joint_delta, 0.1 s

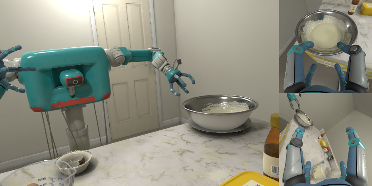R joints 26 34 12 133 -95 67 -105, 412 -179 353, 48 87 -7, 88 -47 10, 126, tips 0 -73 123, 72 0 123, 0 72 123, -72 0 123. L joints -47 78 35 137 -143 52 15, 351 526 159, 75 22 -62, 62 -56 55, 80, tips 0 47 123, 47 0 123, 0 -46 123, -46 0 124. Torso joints 528. Camera 1242 -89 393, -90 37 -22, 39 91 -10

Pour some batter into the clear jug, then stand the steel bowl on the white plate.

R503501501500500501503500 L482483556521542523472501t500500500i500500500m500500500r500500500 T498
